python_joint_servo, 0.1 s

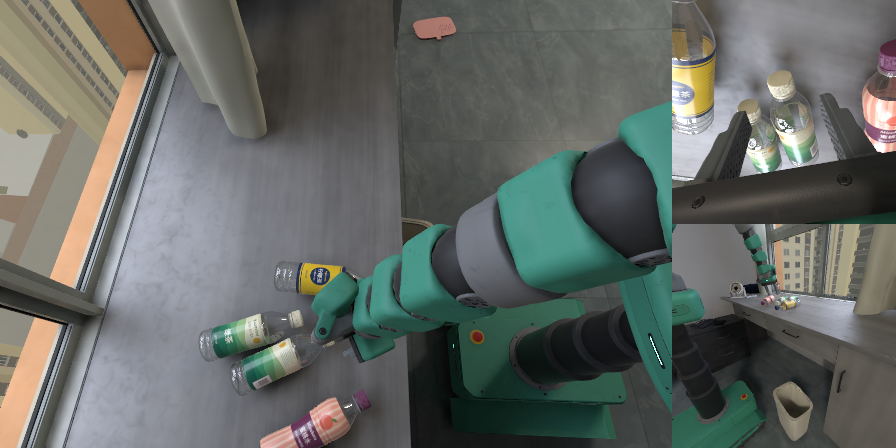R joints -3 14 -2 27 14 3 -33, 623 50 910, 34 3 -94, -42 90 -13, 62. Torso joints 386. Camera 595 165 1576, 6 -43 -90, -100 -4 -5
arm.servo_j([-0.061, 0.244, -0.041, 0.473, 0.251, 0.057, -0.578])
arm.gripper.move(0.062)
torso.move(0.386)

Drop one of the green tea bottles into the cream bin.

arm.servo_j([-0.073, 0.248, -0.039, 0.471, 0.254, 0.054, -0.574])
